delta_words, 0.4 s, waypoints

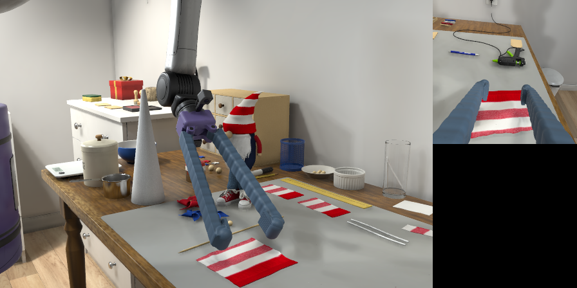R 54 326 777, 36 57 -74, -90 -1 -44, 83. Camera 391, 0 20 98, 100 1 0

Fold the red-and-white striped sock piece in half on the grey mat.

R right 1 down 40 away 3 tipaway 0
